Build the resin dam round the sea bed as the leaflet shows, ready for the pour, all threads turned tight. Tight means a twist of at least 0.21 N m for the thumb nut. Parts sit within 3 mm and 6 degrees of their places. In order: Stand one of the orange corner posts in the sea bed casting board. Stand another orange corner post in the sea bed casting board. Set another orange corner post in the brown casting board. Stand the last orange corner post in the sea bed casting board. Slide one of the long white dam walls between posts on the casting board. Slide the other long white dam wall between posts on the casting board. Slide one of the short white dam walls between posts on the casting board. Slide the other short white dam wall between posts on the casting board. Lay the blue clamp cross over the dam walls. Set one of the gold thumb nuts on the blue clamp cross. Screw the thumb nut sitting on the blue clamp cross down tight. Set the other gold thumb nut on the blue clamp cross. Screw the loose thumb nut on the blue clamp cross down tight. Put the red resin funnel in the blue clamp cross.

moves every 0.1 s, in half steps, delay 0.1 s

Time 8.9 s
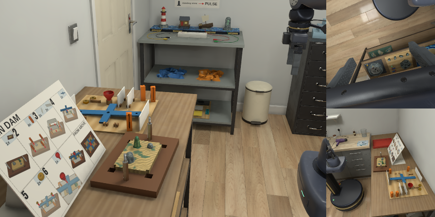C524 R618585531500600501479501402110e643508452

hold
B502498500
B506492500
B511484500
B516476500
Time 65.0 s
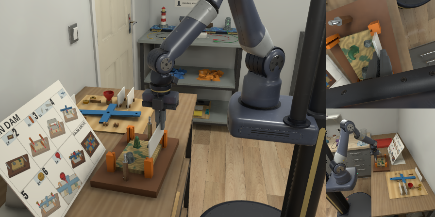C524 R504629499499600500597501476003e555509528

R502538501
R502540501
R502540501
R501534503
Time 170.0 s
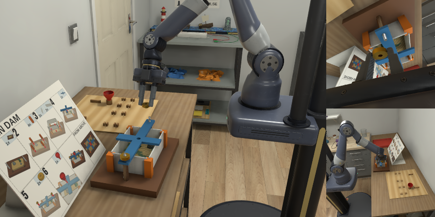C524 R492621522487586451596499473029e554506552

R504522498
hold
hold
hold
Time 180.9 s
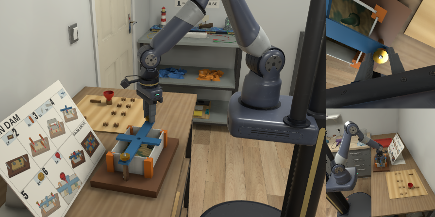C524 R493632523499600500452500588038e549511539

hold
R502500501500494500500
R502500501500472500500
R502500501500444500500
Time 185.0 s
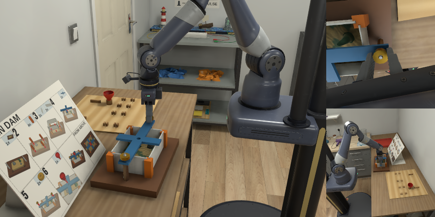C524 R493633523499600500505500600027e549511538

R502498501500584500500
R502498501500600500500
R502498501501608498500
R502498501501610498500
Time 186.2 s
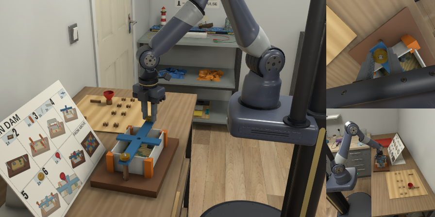C524 R493633523501600500570500429027e548511538

R502498501500610500500
R503498499501610498500
R503498499501612498500
R503498499502612501500
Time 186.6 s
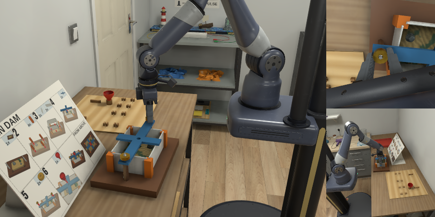C524 R493633523501600500495500400027e548511539

R502498501502612501500
R502498501500610500500
R502500501501608498500
R502500501501608498500
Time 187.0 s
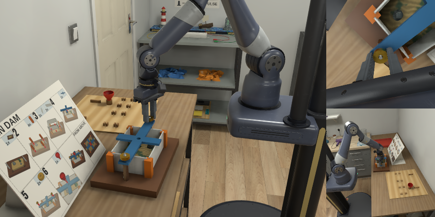C524 R493633523500600499423500436027e548511539

R502498501500610500500
R502498501502610501500
R502498501503612499500
R502498501500610500500
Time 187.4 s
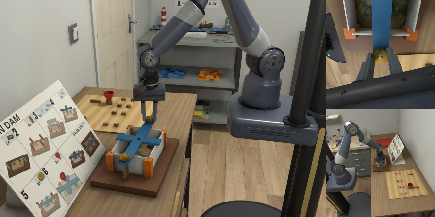C524 R493633523500600499401500513027e548511539

R502498501500608500500
R502498501500600500500
R502498501500578500500
R502498501500554500510
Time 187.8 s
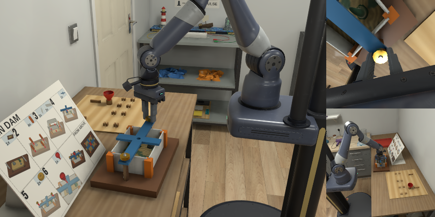C524 R493633523499600499437500578027e548511539

R502498501500528500500
hold
hold
R502500501500494500500
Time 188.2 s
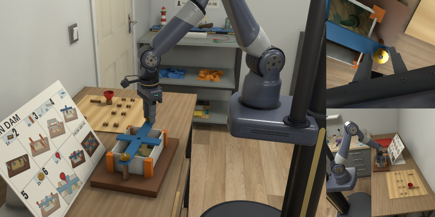C524 R493633523499600499453500588037e548511539

R502500501500472500500
R502498501500444500500
R502498501500418500500
R502498501500400500500
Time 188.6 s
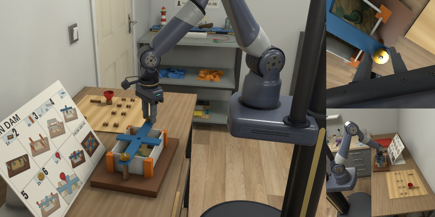C524 R493633523499600499429500571037e548511538

R502500501500390500500
R502500501497390501500
R503498502497390501500
R503498502500390500500
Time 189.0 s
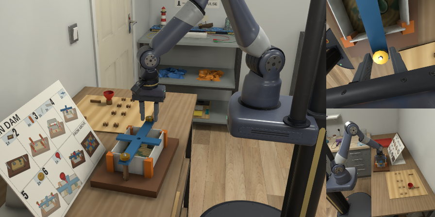C524 R493633523500600499400500498037e548511539

R502498501500390500500
R502498501498390499500
R502498501498390499500
R502500501497388501500
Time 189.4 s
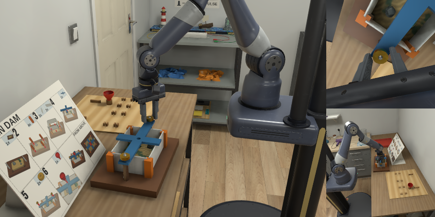C524 R493633523501600499434500425037e548511538

R502500501499390502500
R502498504500390500500
R501498503500388500500
R502498501498388499500
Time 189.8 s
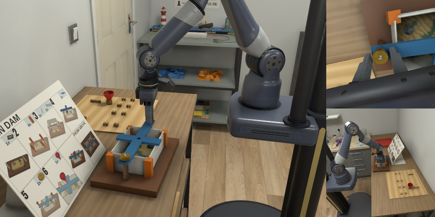C524 R493633523501600500500500400037e548511538

R502498501498392499500
R502500501497390501500
R502500501499390502500
R502498501499390502500
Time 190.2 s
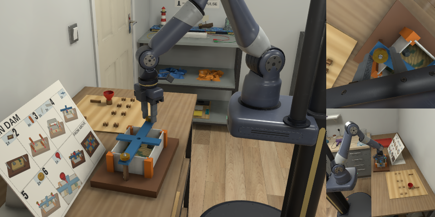C524 R493633523501600500581499441037e548511538

R502498501500390500500
R501498503500388500500
R502498501498390499500
R502498501497390501500
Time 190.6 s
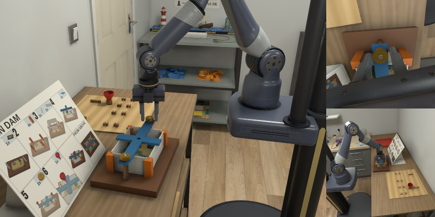C524 R493633523500600501598499519037e548511538

R502500501499390502500
R501500503499390502500
R502498501500392500500
R503498502500398500500
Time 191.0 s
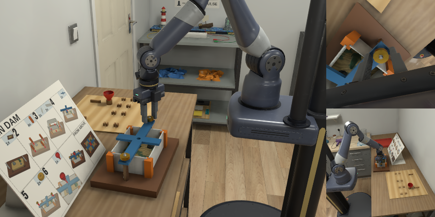C524 R493633523499600501553500585037e548511538

R502498501500422500500
R502498501498450499487
R502498501498474499500
hold
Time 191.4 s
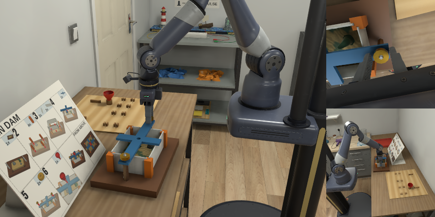C524 R493633523500600500504500600032e548511538

R502500501499498502500
hold
R502500501500500500495
hold
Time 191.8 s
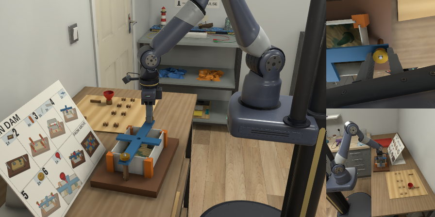C524 R493633523499600500502500600029e548511538

hold
R502500501500528500500
R502500501500560500500
R502500501500584500500
R502500501502600501500
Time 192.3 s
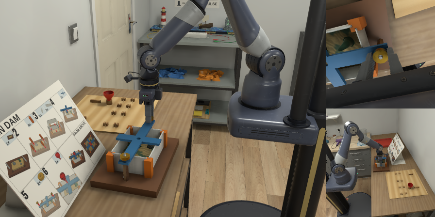C524 R493633523499600500531500595029e548511538

R502500501502608501500
R502500501501610498500
R502500501501610498500
R502500501500612500500
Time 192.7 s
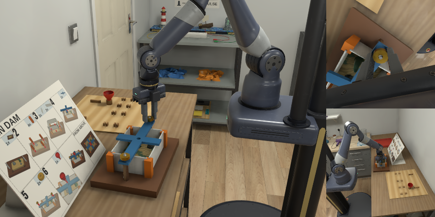C524 R493633523500600501590499543029e548511538

R502500501502610501500
R502500501500610500500
R502500501501610498500
R502500501501610498500
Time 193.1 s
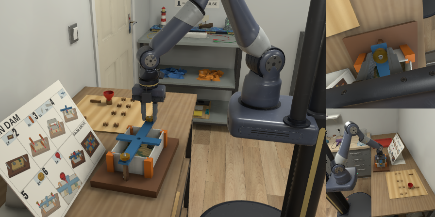C524 R493633523500600501593500463028e548511538

R502500501500612500500
R502498501500610500500
R503498499500610500500
R503498499500612500500
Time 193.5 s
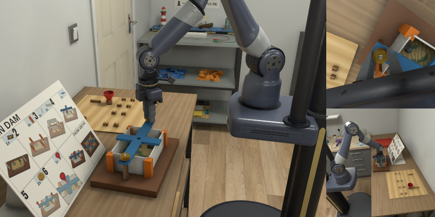C524 R493633523501600500536500407027e548511538

R503498499501612498500
R503500499501612498500
R503500499503610499500
R503500499502610501500
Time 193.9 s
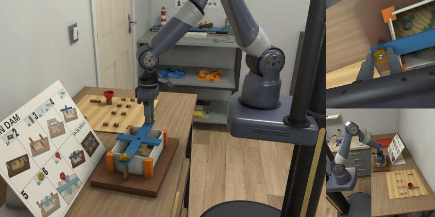C524 R493633523501600499455500411028e548511539

R503498499500612500500
R503498499500612500500
R503498499500610500500
R503498499500610500500
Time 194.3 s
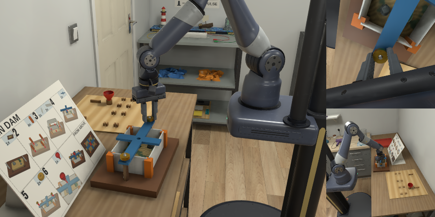C524 R493633523500600499404500473027e548511539

R502498501500610500500
R502498501501610498500
R502498501503608499500
R502498501503600499500
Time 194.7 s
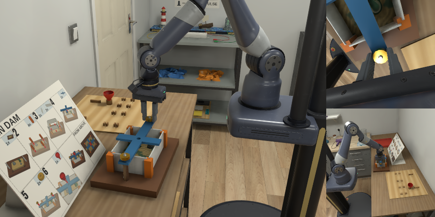C524 R493633523500600499415500552028e548511539

R500498500500578500500
R500498500500552500510
R500498500500526500500
R502500501500508500500
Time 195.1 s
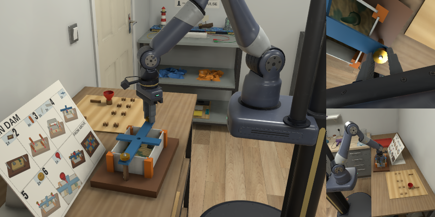C524 R493633523500600500451500587035e548511538

hold
R503498502500496500500
R502498501499472502500
R502498501499444502500
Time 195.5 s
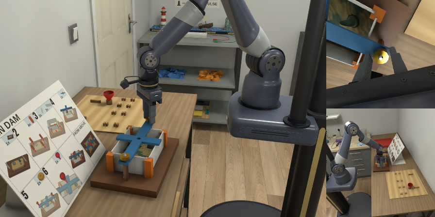C524 R493633523500600500449500586038e548511538

R502498501500418500500
R502498501500398500500
R502500501498392499500
R503500502498390499500
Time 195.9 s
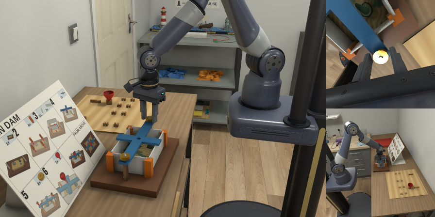C524 R493633523499600500407500538038e548511538

R503498502497390501500
R502498501497388501500
R502498501500390500500
R502500501500390500500
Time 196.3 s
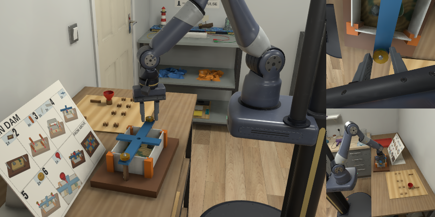C524 R493633523501600499410500457038e548511538

R502500501497390501500
R501498503497388501500
R501498503500390500500
R502498501500390500500
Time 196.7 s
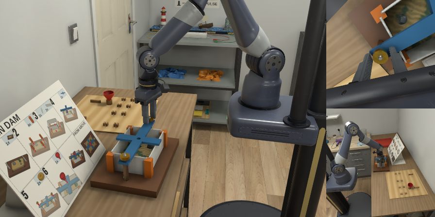C524 R493633523501600499470500405038e548512538

R502500501498390499500
R503498502497390501500
R503498502499390502500
R502498501499388502500
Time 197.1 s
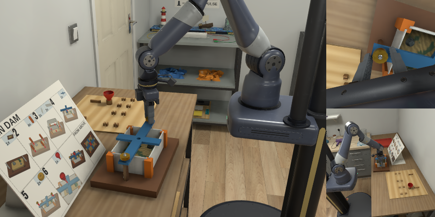C524 R493633523501600500540499408038e548512538

R502500501500390500500
R502500501500390500500
R502498501498390499500
R501498503498390499500
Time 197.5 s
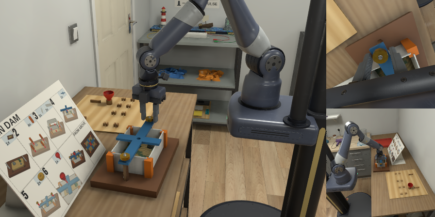C524 R493633523501600501598500478038e548511538

R501498503499390502500
R502498501499390502500
R502498501499390502500
R502500501498390499500
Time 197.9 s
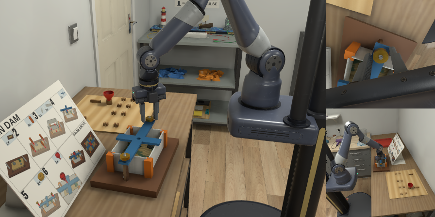C524 R493633523500600501582500557038e548511538

R502500501498392499500
R502498501499400502500
R502498501499422502500
R502498501500448500487
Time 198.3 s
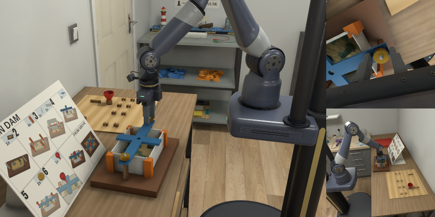C524 R493633523499600500520500598038e548511538

R502500501500474500500
hold
hold
hold
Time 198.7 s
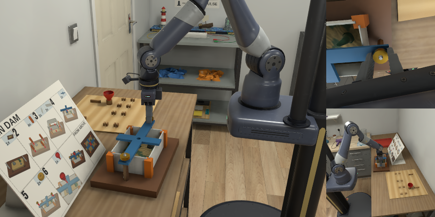C524 R493633523499600501502500600029e548511538

R502498501500500500495
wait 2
R502498501500528500500
R502498501500560500500
R502498501500584500500
R502498501500600500500
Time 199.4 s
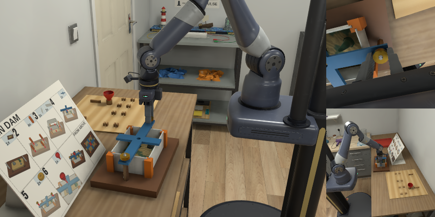C524 R493633523499600501531500595029e548511538

R503500499500608500500
R503500499501610498500
R503500499501610498500
R502500501502610501500
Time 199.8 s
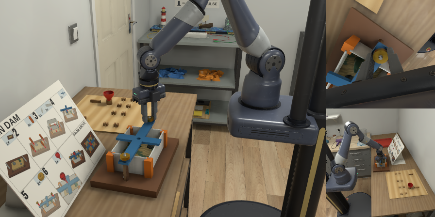C524 R493633523500600501590499543029e548511538

R502500501502610501500
R502500501501610498500
R503500502501610498500
R503498502500610500500
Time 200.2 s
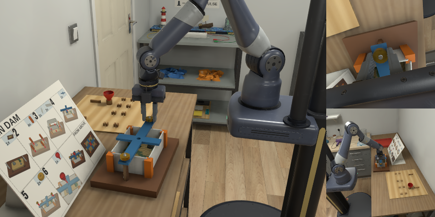C524 R493633523501600501593500463028e548512538

R503498502500612500500
R504498501501612498500
R504498501501610498500
R503498499501608498500
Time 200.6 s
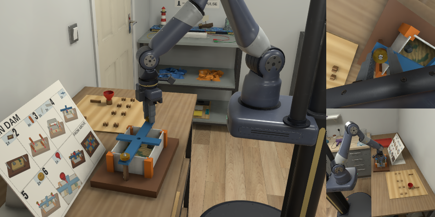C524 R493633523501600500535499406027e548512538

R503498499502610501500
R503498499502612501500
R503498499500612500500
R503498499500612500500
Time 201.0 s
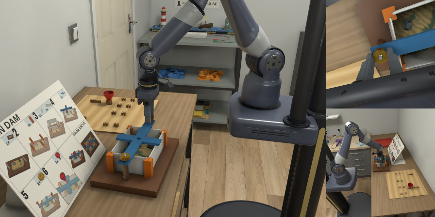C524 R493633523500600499455500411027e548511539

R503498499501610498500
R503498499501610498500
R503500499500610500500
R503500499500610500500
